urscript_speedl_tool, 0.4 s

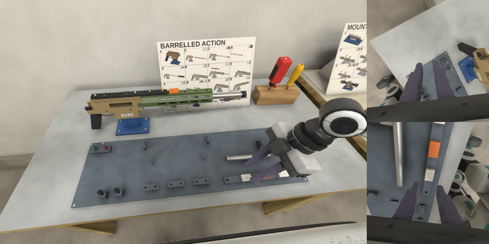R 214 465 184, -34 94 -3, 10 0 -99, 38. L -427 280 163, -3 95 31, 25 -29 92, 22. Base. Head -6 51. Camera 1344, 0 78 63, 100 0 0

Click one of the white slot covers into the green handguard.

speedl(in_tool([0.013, 0.007, 0.019, 0.00, 0.00, 0.00]), a=5) # right
rq_move(179) # right
speedl(in_tool([0.000, 0.000, 0.000, 0.00, 0.00, 0.00]), a=5) # left
rq_move(211) # left
set_base([0.000, 0.000, 0.000])
set_head([0.00, 0.00])
